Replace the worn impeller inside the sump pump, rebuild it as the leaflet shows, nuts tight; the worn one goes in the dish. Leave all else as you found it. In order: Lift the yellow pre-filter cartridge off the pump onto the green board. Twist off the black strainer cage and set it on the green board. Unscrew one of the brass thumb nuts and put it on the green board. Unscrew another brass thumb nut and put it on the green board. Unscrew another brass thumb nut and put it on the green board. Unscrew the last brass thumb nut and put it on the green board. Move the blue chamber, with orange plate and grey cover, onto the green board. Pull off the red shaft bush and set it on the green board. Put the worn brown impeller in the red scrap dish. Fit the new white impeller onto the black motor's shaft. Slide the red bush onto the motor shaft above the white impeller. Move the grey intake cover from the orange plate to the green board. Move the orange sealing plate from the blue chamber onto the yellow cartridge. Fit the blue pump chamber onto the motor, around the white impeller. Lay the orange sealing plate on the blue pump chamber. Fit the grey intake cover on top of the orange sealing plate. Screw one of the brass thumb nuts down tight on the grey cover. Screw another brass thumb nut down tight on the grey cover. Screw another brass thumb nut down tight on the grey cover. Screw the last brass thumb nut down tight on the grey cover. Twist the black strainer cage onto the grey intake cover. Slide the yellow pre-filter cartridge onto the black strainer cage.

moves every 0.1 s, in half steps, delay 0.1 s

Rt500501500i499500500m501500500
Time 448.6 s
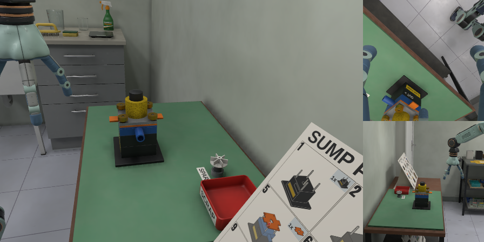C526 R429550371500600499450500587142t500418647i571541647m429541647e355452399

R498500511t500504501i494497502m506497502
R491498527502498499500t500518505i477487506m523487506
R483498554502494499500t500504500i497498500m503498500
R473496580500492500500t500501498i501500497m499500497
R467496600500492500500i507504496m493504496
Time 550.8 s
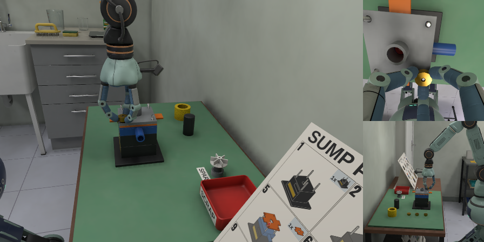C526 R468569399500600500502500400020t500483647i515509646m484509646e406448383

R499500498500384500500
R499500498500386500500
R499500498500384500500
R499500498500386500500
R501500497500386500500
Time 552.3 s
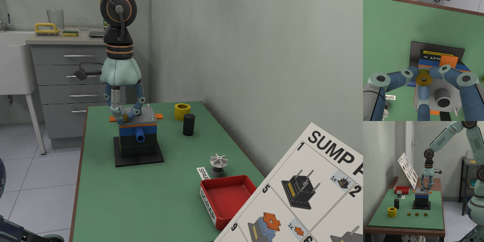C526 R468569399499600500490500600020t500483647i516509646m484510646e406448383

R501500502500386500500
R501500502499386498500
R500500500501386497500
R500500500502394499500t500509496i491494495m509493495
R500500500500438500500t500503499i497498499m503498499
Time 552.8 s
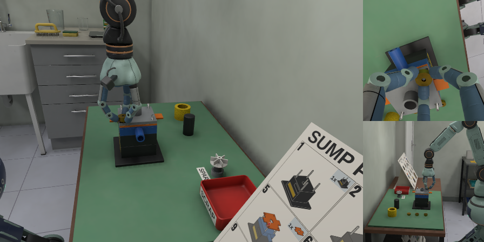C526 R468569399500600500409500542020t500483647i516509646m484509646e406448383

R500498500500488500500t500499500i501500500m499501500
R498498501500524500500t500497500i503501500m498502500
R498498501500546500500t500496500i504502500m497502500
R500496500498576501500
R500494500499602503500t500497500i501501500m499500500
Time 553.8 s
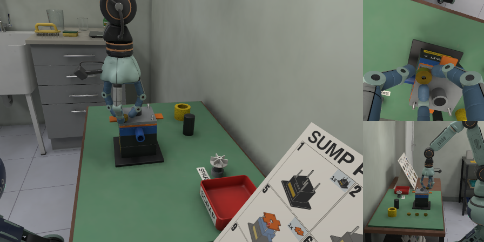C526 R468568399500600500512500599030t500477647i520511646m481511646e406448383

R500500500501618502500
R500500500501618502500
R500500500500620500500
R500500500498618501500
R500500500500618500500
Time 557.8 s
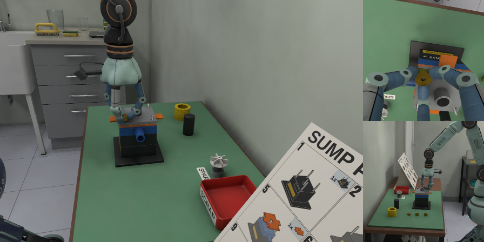C526 R468569399500600500490500600020t500482646i515509646m484509646e406448383

R502500499499386498500
R502498499499384498500
R500498500500386500500
R502500499500396500500t500508497i493493496m509493496
R502498499500438500500t500503499i497498499m503498499
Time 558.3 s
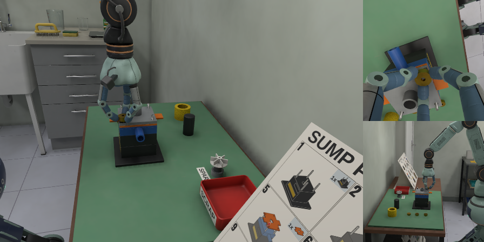C526 R468569399499600500413500550020t500482646i515509646m484509646e406448383

R500498500500488500500t500499500i501500500m499501500
R500498500500524500500t500497500i503501500m498501500
R500498500500546500500
R500496500500576500500
R500494500500604500500i501501500
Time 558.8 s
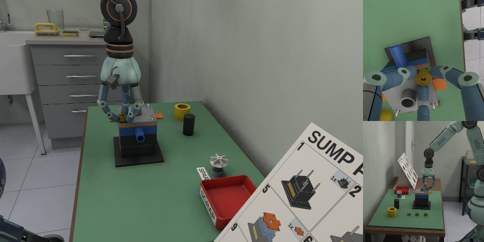C526 R468568399499600500418500557026t500479646i517511646m482510646e406448383

R500496500500614500500t500499500i502501500m499501500
R500500500500618500500
R500500500498620501500t500499500
R500500500498618501500
R500500500500618500500t500499500
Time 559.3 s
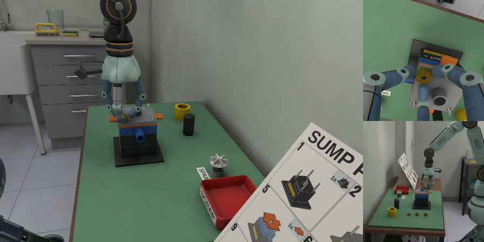C526 R468568399500600499522501597029t500478646i519512646m481511646e406448383

R500500500500620500500
R500500500501618502500
R500500500501616502500
R500500500500618500500
R500500500500620500500
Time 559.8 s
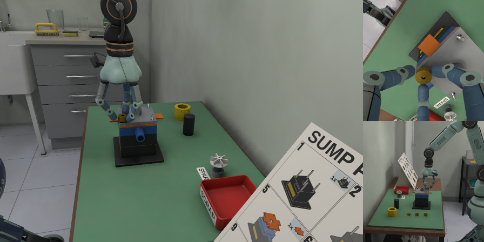C526 R468568399499600500594501534029t500477646i519512646m481511646e406448383

R500500500500620500500
R500500500500618500500
R500500500500618500500
R500500500500620500500
R500500500498620501500
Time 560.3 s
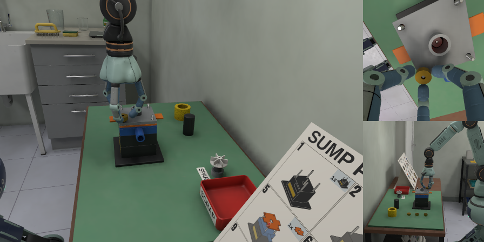C526 R468568399500600500571500430029t500477646i519512646m481511646e405448383

R500500500499618503500
R500502500500618500500
R500502500500616500500t500504500i497498500m504498500
R500504500500618500500
R500506500500610500500m504498500
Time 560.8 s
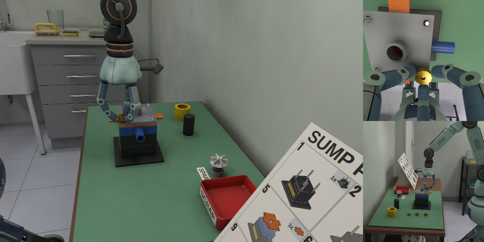C526 R468568399499600500469500405026t500479646i518511646m482510647e406448383

R500504500500570500500t500501501i497498501m500499500
Rt500499500i497498500
R500500500500504500500t500502499i498499499m503498499
R500500500t500506497i494497496m509495496
R500500500500492500500t500505498i495497497m508496497
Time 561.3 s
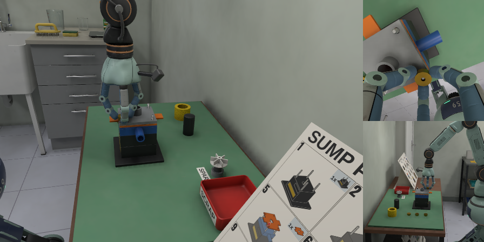C526 R468569399500600500432500426023t500480646i516509647m483510647e406448383

R500500500500452500500t500505498i493496497m508495496
R500500500500410500500t500506498i492496497m509495496
R500500500499390498500t500507497i491495496m511495495
R500500500499386498500t500508497i490494495m512494494
R500498500500386500500t500509496i489493494m514494493
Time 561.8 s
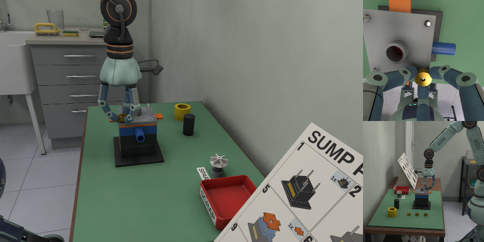C526 R468569399500600499504499400020t500481646i515509646m484508646e406448383

R500498500501388502500t500510496m514493493
R500500500500386500500
R500500500502384499500
R499498498502386499500
R499498498500386500500
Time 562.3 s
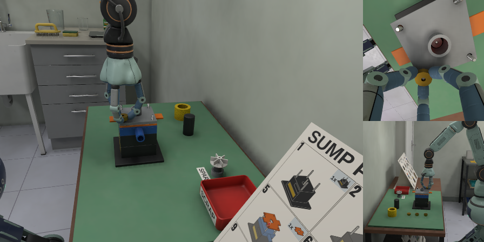C526 R468569399500600500584500446020t500481646i515509646m485509646e406448383

R500500500500388500500
R500500500500388500500
R500498500500386500500
R500498500500388500500
R500500500502386499500
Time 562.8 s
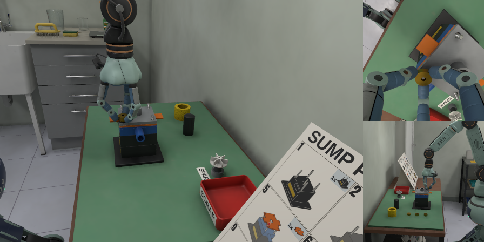C526 R468569399500600500582501557020t500482646i516509646m485509646e406448383

R500500500502386499500
R500498500500386500500
R500500500500386500500
R500500500500388500500
R500498500499386498500
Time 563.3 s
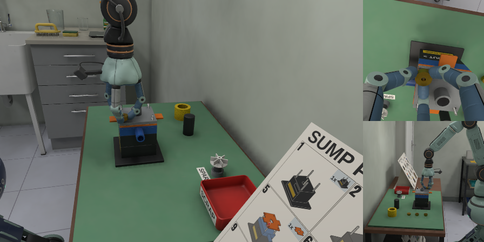C526 R468569399499600500490500600020t500482646i515509646m485509646e406448383

R500500500501386497500
R500500500502386499500
R500498500500388500500
R500500500500394500500t500507497i491495495m511495495
R500498500500438500500t500502499i497498499m504498499
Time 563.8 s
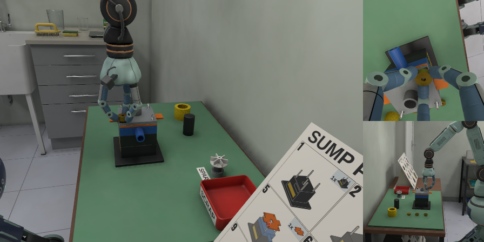C526 R468569399500600500413500550020t500482646i515509646m485509646e406448383

R500498500500488500500t500499500i501500500m499500500
R500498500500522500500t500497500i503501500m497501500
R500498500500546500500t500497500i502501500
R500496500500578500500
R500494500500604500500t500500499m499501500
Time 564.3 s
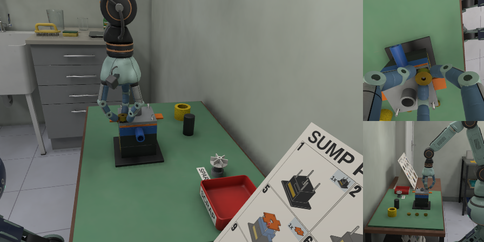C526 R468568399500600500418500557026t500478646i518510646m482510647e406448383

R500496500498614501500t500501500
R500500500498618501500t500500501i501501500m499501500
R500500500500620500500t500499501
R500500500500620500500i501501500m499501500
R499500498501618502500i501501500
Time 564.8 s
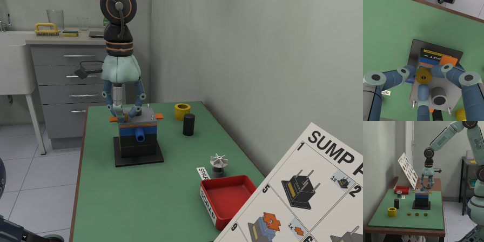C526 R468567399500600500512500599028t500478647i519511646m481511647e405447383

R500500500501618502500
R500500500500618500500
R500500500498618501500
R500500500500618500500
R500500500500618500500
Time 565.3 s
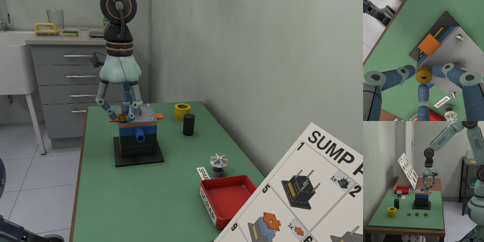C526 R468567399500600500594501533030t500478647i520511647m480511647e405448383

R500500500500618500500
R500500500500618500500
R500500500500618500500
R500500500500618500500
R500500500501618502500
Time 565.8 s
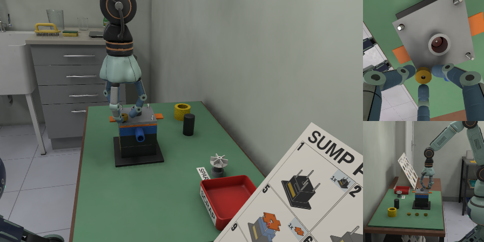C526 R468567399500600500563500423030t500478647i520511647m480511647e405447383

R500500500501620502500
R500502500500618500500
R500502500498616501500t500505500i496498500m505497500
R500504500498618501500
R500506500500610500500t500505500i496498500m505497500
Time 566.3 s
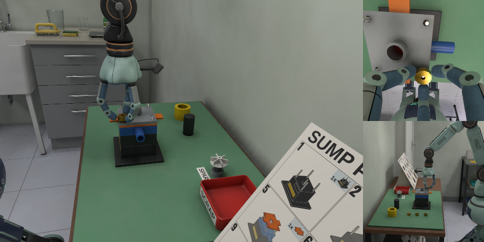C526 R468568399499600500458500409024t500480647i517510647m483510647e406448383

R500504500500570500500t500500499i496497500m501499500
Rt500503499i497498499m504497498
Rt500508497i492496496m509493495
R500500500500500500500t500512495i487494493m513491492
R500500500500492500500t500512495i487493493m514490492
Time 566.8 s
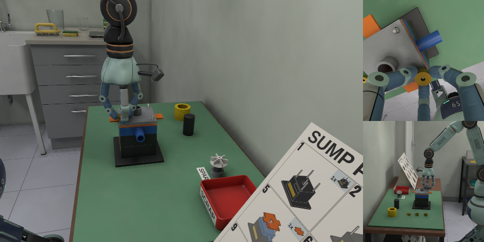C526 R468568399499600500433500426020t500482647i516509647m485510647e406448383

R500500500500452500500
R500500500500410500500
R500500500500390500500
R500500500502388499500
R500500500502388499500
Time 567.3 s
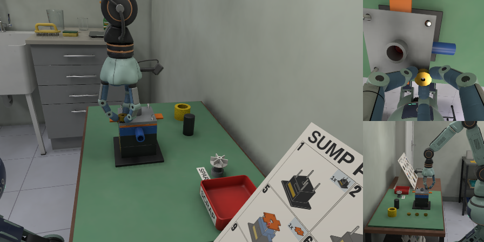C526 R468569399499600500503500400019t500482647i515510646m485509646e406448383

R500500500499386498500
R500500500499386498500
R500498500500386500500
R499500498500388500500
R499500498500386500500
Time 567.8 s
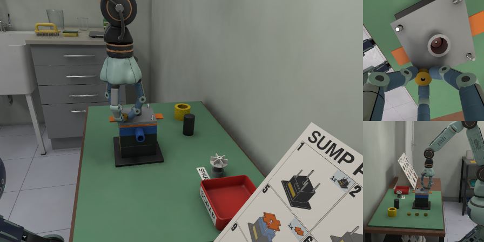C526 R468568399500600500584500446019t500482647i515509646m485509646e406448383

R499498498500388500500
R500500500500386500500
R499500498500386500500
R499498498500386500500
R499500498500386500500i488491493m512489493
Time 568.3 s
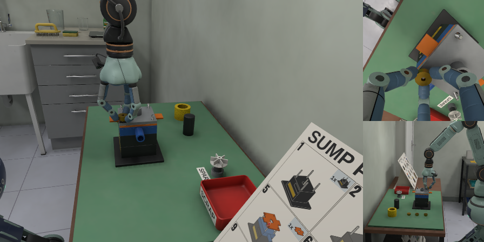C526 R468568399500600500582500557019t500483647i515510646m485510646e406448383

R500500500500386500500
R502500499500386500500
R501500497500386500500
R501500497500388500500
R502500499500388500500
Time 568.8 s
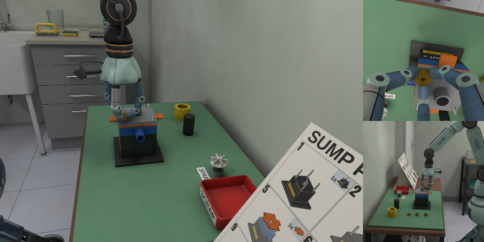C526 R468568399500600500490500600019t500482647i515509646m485509647e406448383

R500500500500386500500
R500500500502386499500
R502500499502386499500
R502498499500396500500
R500496500500432500500
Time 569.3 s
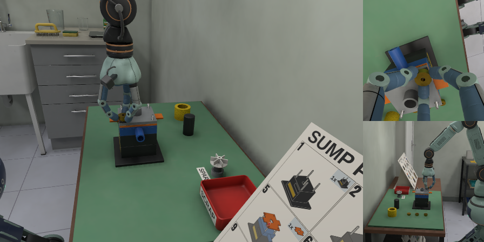C526 R468568399500600500413500550019t500482647i515509646m485509647e406448383

R500494500
hold
hold
hold
R500490500
R500480500
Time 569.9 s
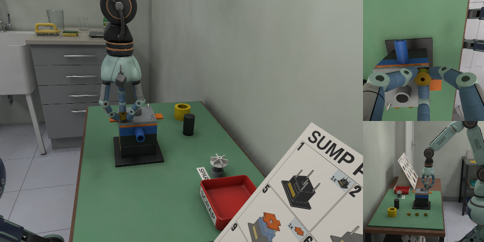C526 R468567399499600500405499532019t500482647i515509646m485509647e405448383

R500470500
R499464503500502500500
R490468518500518500500i490491494
R480478539500538500500
R464498566500562500500
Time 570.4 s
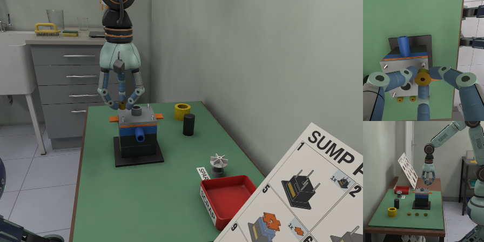C526 R467560400500600500407500537019t500482647i515509646m485509647e400446382

R454514587498582501500
R451526594499590503500
R452534588501592502500
R460538571501594502500
R469544558501594502500
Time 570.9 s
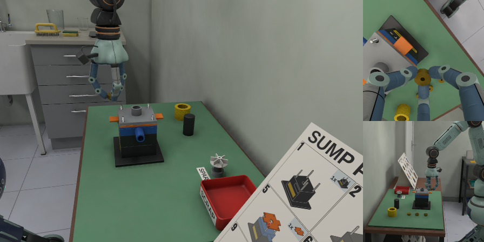C526 R456564422500600499456501590019t500482647i515508646m485509647e400446386

R470560557502592499500
R466578562500592500500
R463586567501592502500
R464586566502588499500
R472582552502572499500
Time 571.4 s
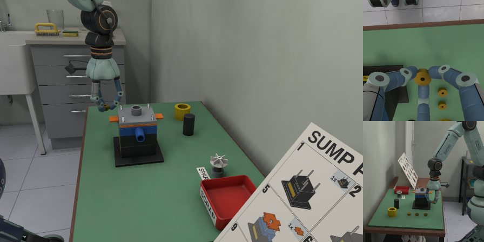C526 R446581438499600499540501592019t500482647i515508646m485509647e409452398

R481572536503552501500t500512494i489493494m511489493
R490552518503528501500
R496534505500510500500
R500516500
hold
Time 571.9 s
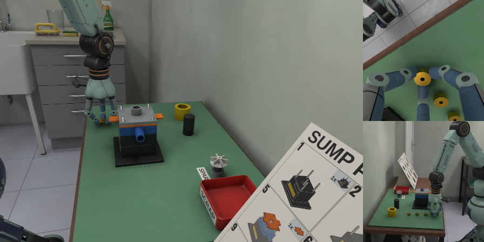C526 R442598447500600499573501568019t500482646i515509646m485508646e417461411

hold
R501502497t500509496i492494496m509492495
R502500499t500503499i497498499m503497499
Rt500499500i501501500m499501500
Rt500497500i503502500m497502500
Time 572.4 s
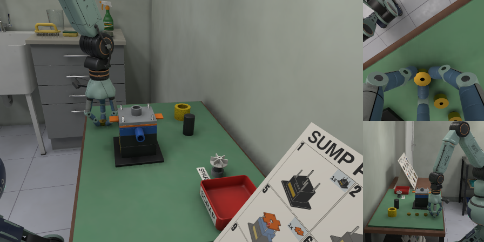C526 R442598447500600500573500568021t500481647i515509646m484508647e417461411

Rt500495500i504503500m496502500
Rt500494500i506503500m494504500
Rt500496500i504502500m495503500
Rt500499500m497502500
hold
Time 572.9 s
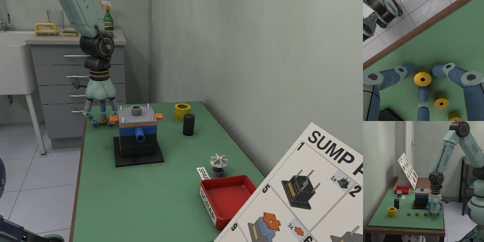C526 R442598447500600500573501568034t500475647i521512646m478513647e417461411

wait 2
R500476500
R501450497500504500500t500494500i506503501m495503500
R508420490500524500500t500493500i507504501m494504500
R517400482500550500500t500495500i505503500m496503500
R528390470500578500500t500490500i509506500m491505500
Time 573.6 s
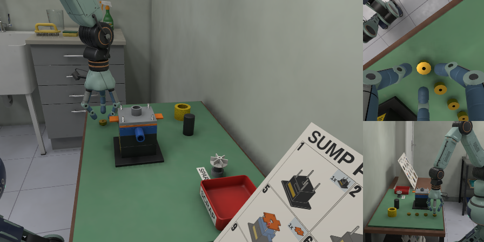C526 R443588446500600500578500563043t500470647i525514647m475515647e412455405

R536394460501598502500t500495500i504503500m495502500
R546410449498606501500t500487500i512507500m488507500
R552434440498606501500t500496500i504502500m496503500
R562462431498608501500t500486500i513507500m487508500
R570486421498606501500t500496500i504502500m496502500
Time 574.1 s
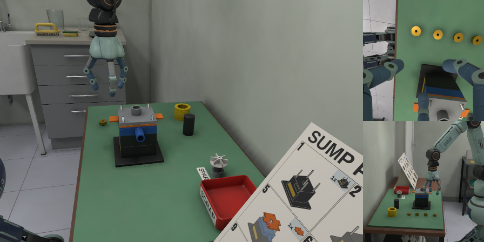C526 R453562434500600500598500479068t500458647i536521647m464521647e402447389

R576500415498606501500t500485500i513508500m487507500
R577504417497602499500t500495500i505503500m496502500
R562508431497586499500t500485500i514508500m487508500
R541510452499562498500t500483499i515509499m485509499
R522506476499536498500
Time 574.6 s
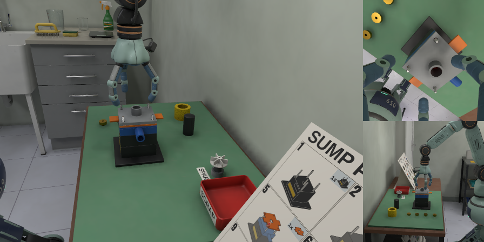C526 R472561413499600500540501409095t500444647i548528647m452528647e407449386

hold
Rt500498500m497502500
hold
Ri501500500
hold
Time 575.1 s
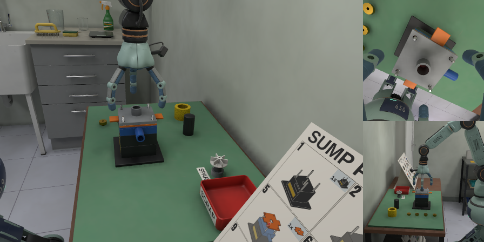C526 R475562410499600500525500403126t500429647i561536646m439536647e409449386

R500510500
R501526497
R501546497
R502562499
R500562500t500505500i495497500m504497500
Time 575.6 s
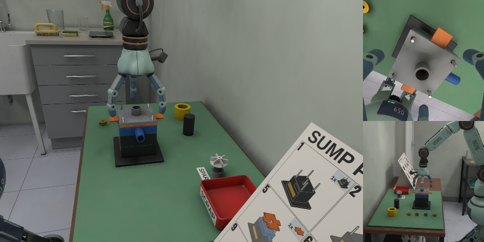C526 R475567410499600500526500403126t500429647i562535646m439536647e412451387

R500548500
R500526500499500498500i495497500m504497500
R500510500t500502500i495497500m504498500
Rt500502500i495497500m504498500
Rt500502500i495497500m504498500
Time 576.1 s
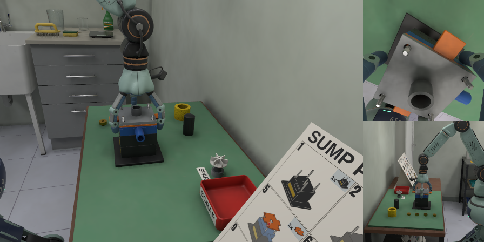C526 R475578410500600500526500403115t500434647i556532646m443533647e418454389

Rt500503500i499500501m504497500
Rt500503500m501500500
Rt500504500m500501500
Rt500504500i499500500m500501500
Ri500501500
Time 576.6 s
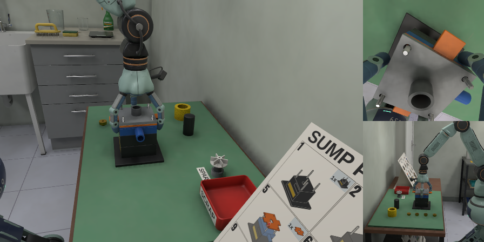C526 R475578410500600500526500403110t500439647i555532647m445532646e418454389

Rt500502500
Rt500502500
Rt500500501i495497501m505497501
Rt500505501i488493501m512493501
Rt500511500i481489500m519489500
Rt500512499i481489499m520489499
R500492500i481491499
R500476500m519491500
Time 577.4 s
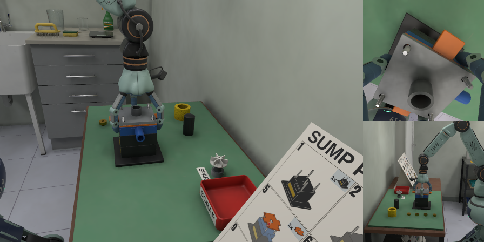C526 R475578410500600500526500403103t500443647i553529647m447529647e417454389

R500454500
R500428500m519492500
R500424500
R500442500
R502456489
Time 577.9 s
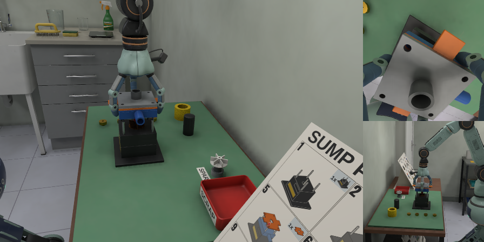C526 R475563410500600500526500403103t500444647i553529647m447529647e409449386

R503456467
R504466440
R505490416
R505510401
R506522399
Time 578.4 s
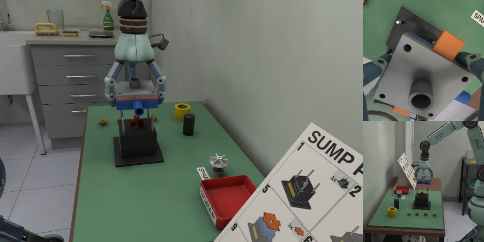C526 R476556398500600500526500403103t500444647i553529647m447529647e405447382

R506536403
R506552410i481493500m520492500
R507566422
R504578433
R502586444
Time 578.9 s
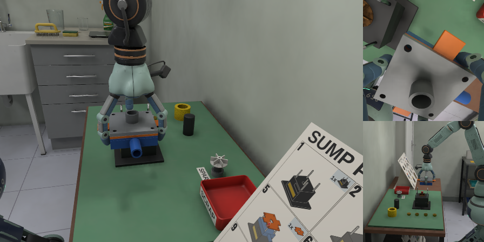C526 R478567373499600500526501403103t500444647i553530647m447529647e412450378

R503590453
R502590463
R500584474
R499568484
R498544494
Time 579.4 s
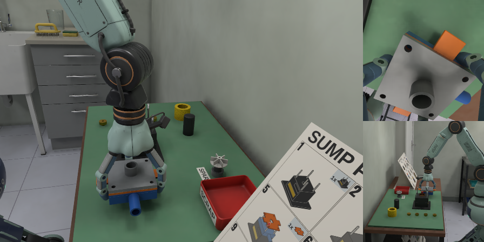C526 R479591361499600500526500403103t500444647i553530647m447530647e428459372

R500524500
hold
hold
hold
Rt500505500i490496500m510496500
R500500500t500500501i500500501m500500501
